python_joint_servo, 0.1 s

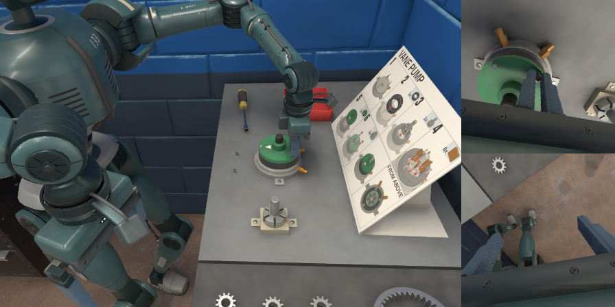R joints -25 128 31 116 -59 76 -139, 385 -287 244, 0 0 -100, 0 -100 0, 110. L joints 96 37 -110 83 97 -74 -115, 530 208 79, 0 -1 -100, 35 -94 1, 9. Torso joints 427. Base. Camera 639 -440 636, -31 69 -66, 93 37 -6
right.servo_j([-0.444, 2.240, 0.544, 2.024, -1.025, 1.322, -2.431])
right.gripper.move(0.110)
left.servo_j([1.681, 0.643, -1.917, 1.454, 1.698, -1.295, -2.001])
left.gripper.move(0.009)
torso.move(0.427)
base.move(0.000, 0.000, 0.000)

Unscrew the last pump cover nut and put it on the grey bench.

right.servo_j([-0.440, 2.242, 0.548, 2.020, -1.019, 1.329, -2.433])
left.servo_j([1.688, 0.640, -1.924, 1.451, 1.708, -1.297, -1.508])
left.gripper.move(0.000)
torso.move(0.425)
